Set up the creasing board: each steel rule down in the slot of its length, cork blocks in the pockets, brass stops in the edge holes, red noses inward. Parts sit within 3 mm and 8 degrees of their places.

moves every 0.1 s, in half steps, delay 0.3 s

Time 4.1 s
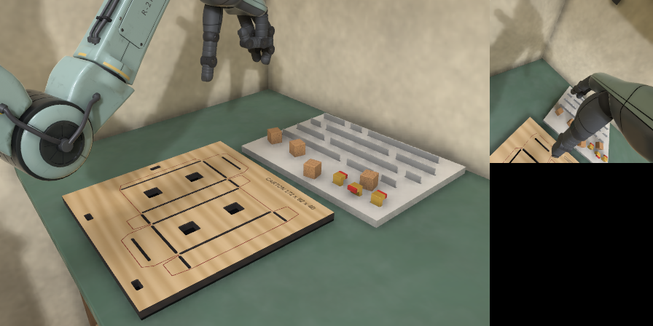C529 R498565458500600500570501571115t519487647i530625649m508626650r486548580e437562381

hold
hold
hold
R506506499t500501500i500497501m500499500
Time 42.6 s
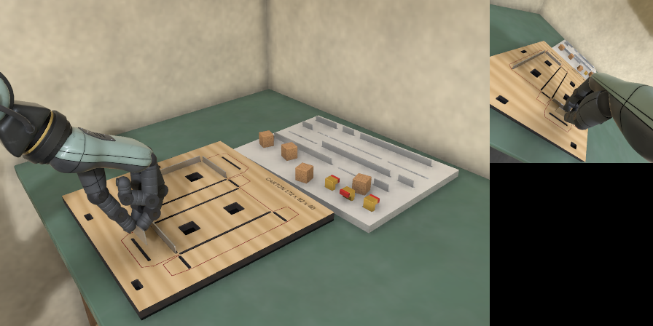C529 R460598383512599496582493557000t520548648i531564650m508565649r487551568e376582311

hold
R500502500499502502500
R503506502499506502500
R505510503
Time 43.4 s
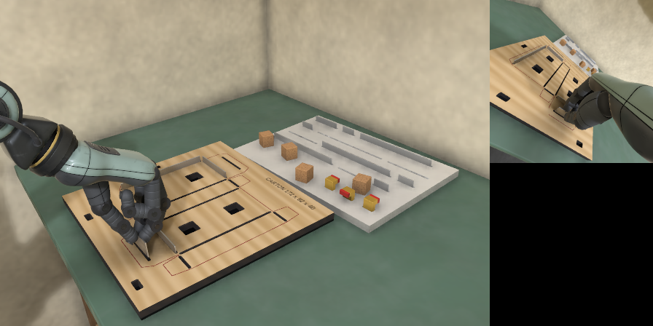C529 R460603384510599495584495555000t520548648i531564650m508565649r487551568e376582311

R501508498510500507500
R502504497508500506500
hold
hold
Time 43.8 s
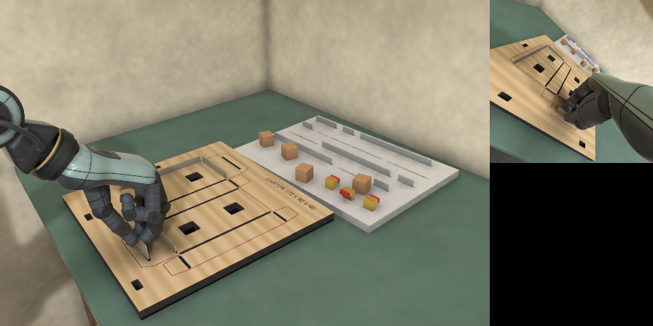C529 R460604384509600496584495554000t520548648i531564650m508565649r487551568e375582311

hold
R501506498503500502500t501508497i499496498m500497498
R502510497507500504500t501500500i500499500m500499500
R502508497t500499500i500501500m500501500
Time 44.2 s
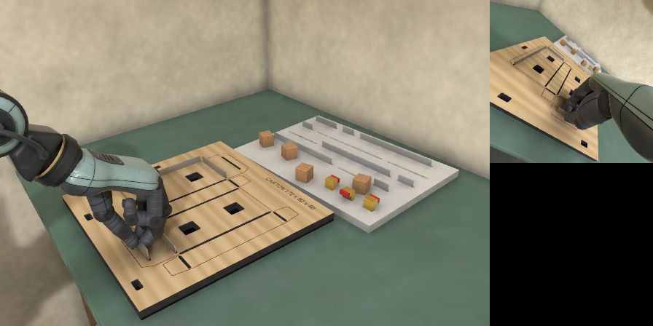C529 R460605384506600500584495554000t520548648i530564650m508565649r487551568e375582311

R501504498
Rt500499500i500501500m500501500
Ri500501500m500501500
Rt500495500i500506500m500505500r500500501
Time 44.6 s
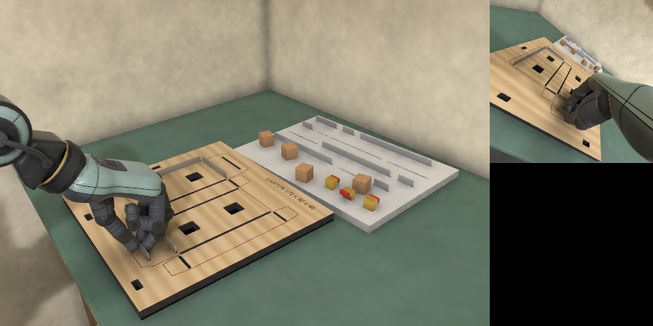C529 R460606384504600503584495554000t520547649i531565650m508566650r487551568e374582310

Rt499490500i500509500m500509500r500498505
Rt499489500i500507500m500507500r500499506
Rt499489500m500503500r500499506
R498498499t500491501r500499506
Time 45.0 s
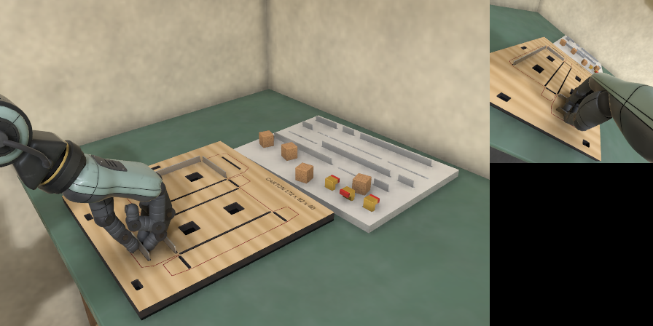C529 R460606384504600503584495554004t520546648i531569650m508569650r487551569e374582310

R500482500r500498505
R504462501t500499501r500499504
R518444505t500504500
R538438508499498502500t500506500r500500501
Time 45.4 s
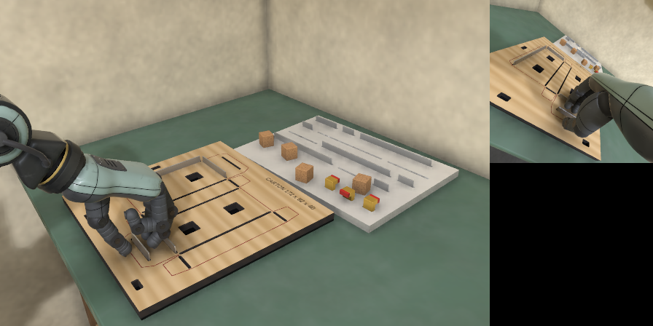C529 R460606383504600503584495554021t519534648i531574650m508574650r487549577e374582310

R566452516
R579474519499498502500
R553490511
hold
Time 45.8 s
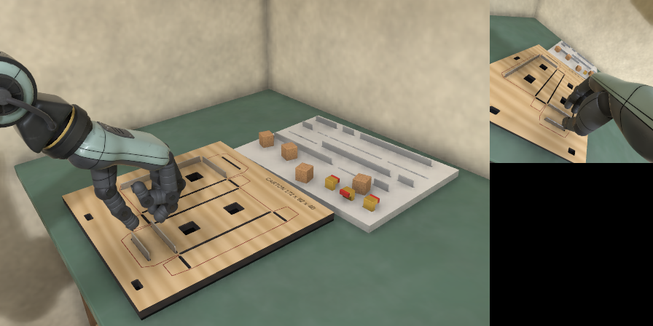C529 R466594385504600503583495555018t519537649i531574650m508574650r487549579e381583316

R498498499
hold
hold
hold
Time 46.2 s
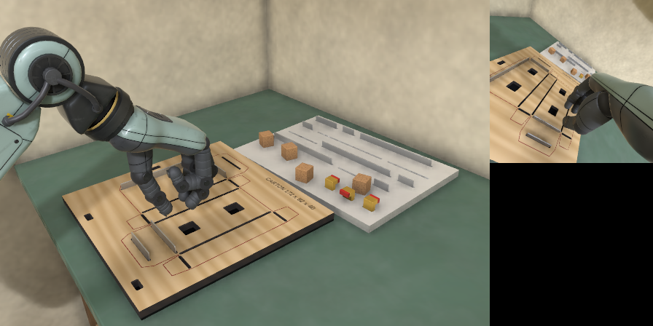C529 R475592387503600502583496555016t519539649i531574650m508574650r487548580e392582324

hold
R500502500
hold
hold
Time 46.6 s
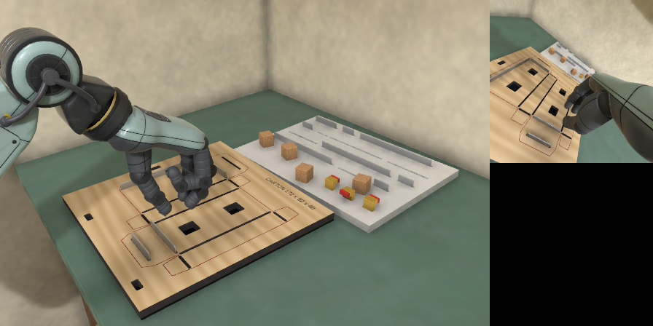C529 R475592387503600502583496555016t519539649i531574650m508574650r487548580e391582323

hold
Rt500498501i500503501m500499499
Rt500486502i499517503m499489490
Rt500469502i495534502m498478470
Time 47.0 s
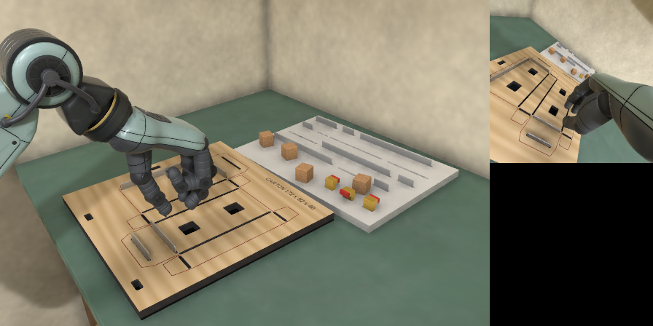C529 R475592387503600502583496555016t519539649i531574650m508574650r487548580e391582323

Rt500458499i491542498m499481454
Rt501465498i492533496m500493455
Rt500477497i493519496m501500472
Rt500488498m501500487
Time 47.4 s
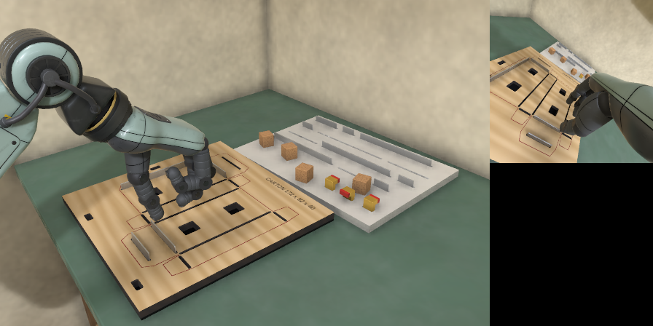C529 R475592387503600502583496555040t519519651i528598654m507557630r487548580e391582323

Ri498502499m501499495
Rt500501500i499499500
R506500502t500505501i500497501
R518502505t500509501i500494501
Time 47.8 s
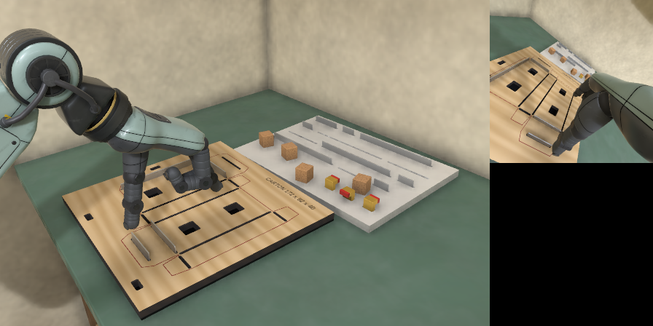C529 R475592387503600502583496555081t519488648i520623649m508553591r487548580e391582323

R532504507500498500500t500510500i500492500
R539504510t500511500i500490500
R550506512t500510500i500491499
R562506515500498500500t500510500i500491500
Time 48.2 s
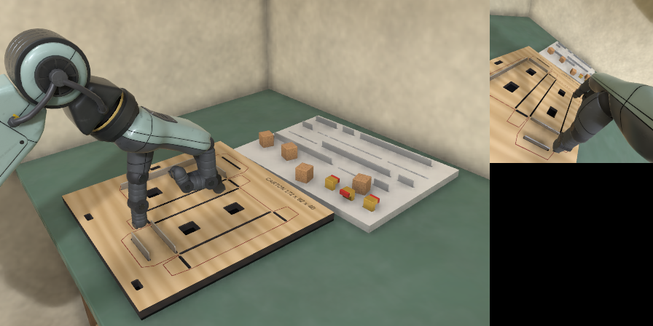C529 R478593388503600502583496556071t520495649i520617651m508553590r487548580e393582324

R566506516499498502500t500511500i500490500
R569506515t500511500i500489500
R571506516500498500500t500511500i500489500
R569506515t500510500i500489500
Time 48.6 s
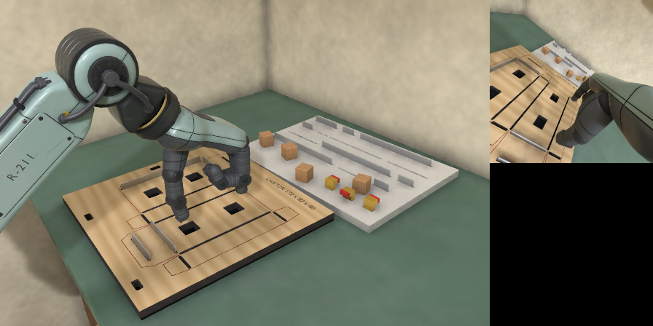C529 R490594391502600502582497557053t520507649i520605650m508553590r487548580e401580329

R569504515t500509500i500490500
R569504515499498497500t500509500i500489500
R569504515t500509500i500494500
R571502516500498500500t500508500i500494500
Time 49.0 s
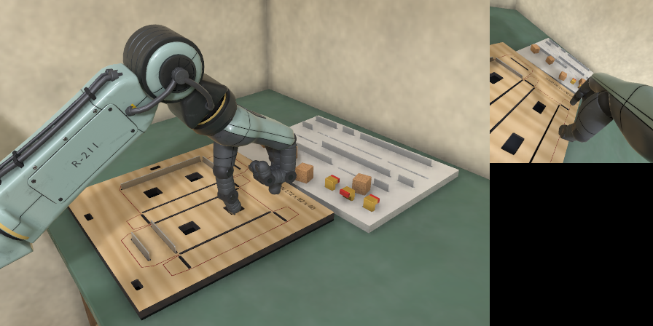C529 R506595394501600501582499558033t520520649i520591650m508553590r487548580e413576334

R571500516t500501499i500495499m500500499
R569500515t500506498i501489498m500500497r500500498
R569500515501498498500t500501500i500499500m500499500r500500501
R571498516t500503500i500498500m500499500r500500499
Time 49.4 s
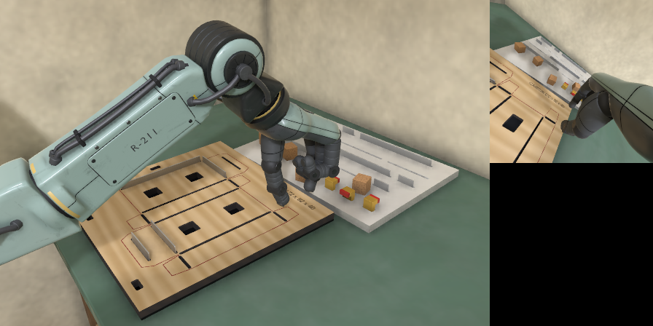C529 R521596398500600501581500559018t520530649i520582650m508553590r487548580e426569339

R568498517498498499500t501508499i501494499m500500498r500500498
R566500516t500500501i500502500m500501501r500500501
R560502514501498498500r500500501
R548502511r500500502
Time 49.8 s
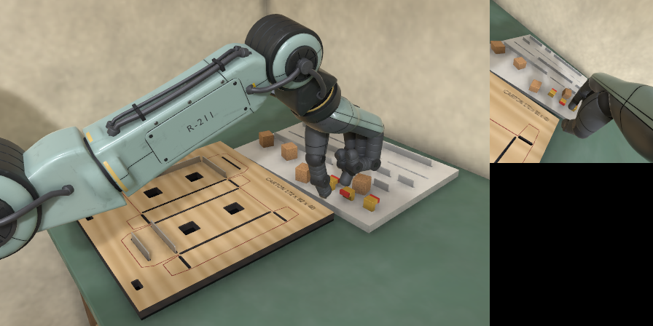C529 R537596401500600500580500560013t520532648i521578650m508552589r487548579e438560343

R532508507t500498500
R514514504
R505514503
hold
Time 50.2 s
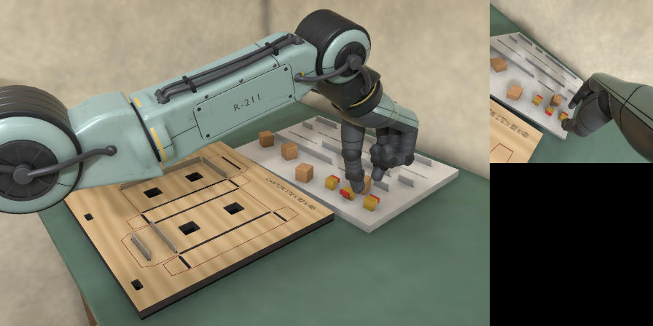C529 R549597404499600500579501561015t519532649i521580650m508553590r487548580e451548347

hold
hold
hold
hold
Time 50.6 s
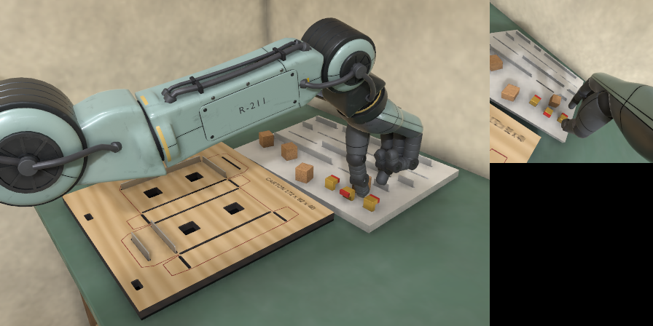C529 R550599405500600500579500561015t520532649i521580650m508553590r487548580e451548347

R498498499
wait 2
R500504500t500501500i500501500
R501528498t500504500i500498500
R501548498t500505500i500497500
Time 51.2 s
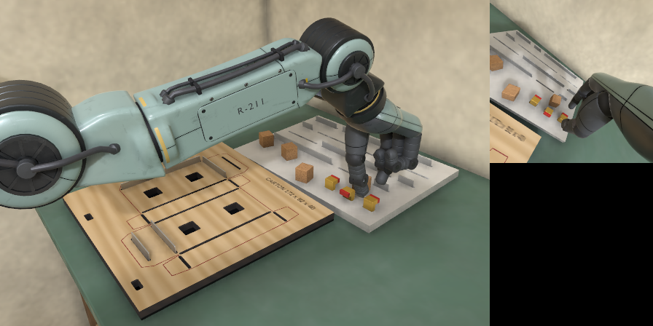C529 R550599405500600500579500561015t520532649i521580650m508553590r487548580e451549347

R501536498t500505500
R500512500t500504500i500496500
R500500500t500504500
Rt499504500i500496500
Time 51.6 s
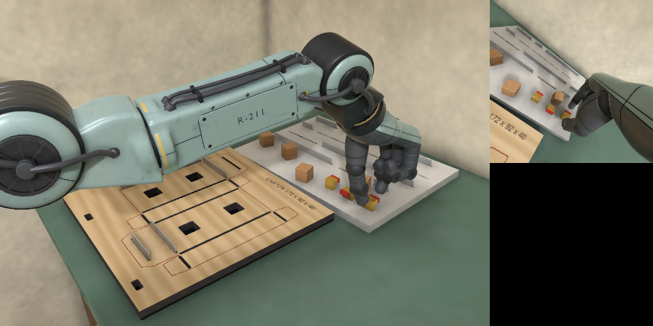C529 R550605404500600500579500561012t520535649i521578650m508553590r487548580e451549347

Rt500504500i501496500
Rt500500499i500501500
Rt500504499i500497499m500499499r500500499
Rt501507498i501494498m500499496r500500496
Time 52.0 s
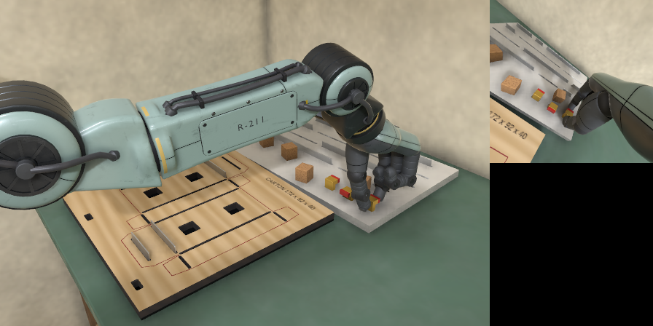C529 R550606404500600500579500561006t520539649i521575650m508553590r487548580e451549347

Ri501493498
Rt501507498i501493498m500500496r500500496
R500496500t501508498i501492498m500500496r500500497
R500480500t501510497i501491497m500500496r500500497
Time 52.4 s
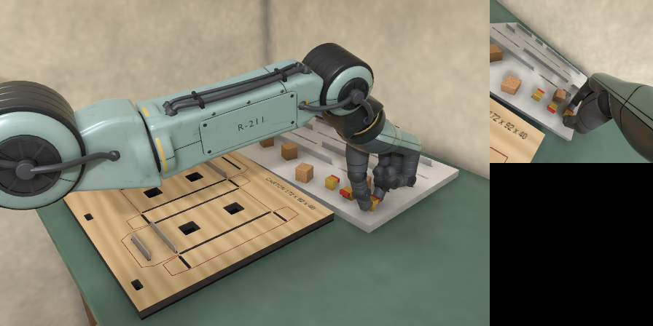C529 R550606404500600500579500561003t520541648i521574650m508552588r487549577e451549347

R497462498i502490497m500500496r500500497
R483444493t501511497m500500496r500501497
R464438485m500500496r500501497
R444454476499502502500
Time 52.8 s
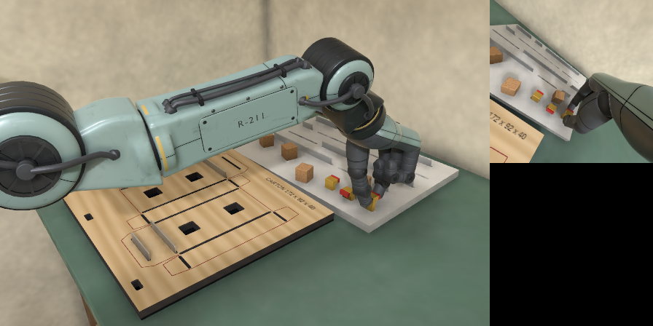C529 R550603404500600500579500561003t520541648i521573649m508552583r487549573e451549347

R429478469m500500497r500501497
R418492464499502502500
R410498459m500501498r500501498
R404500457
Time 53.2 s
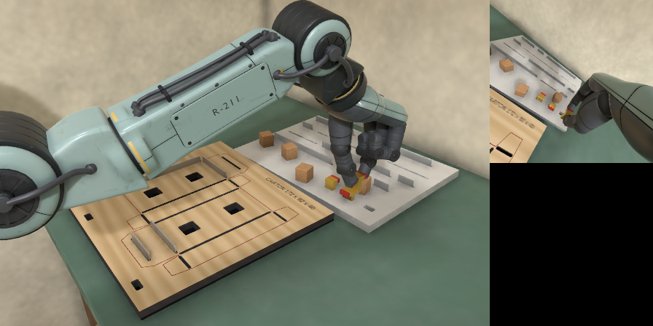C529 R541592400501600500580499561003t520541648i522573650m508552579r487550570e445555344

R404502457499502502500m500501499r500501499
R404502457
R403502459499502504500
R403502459
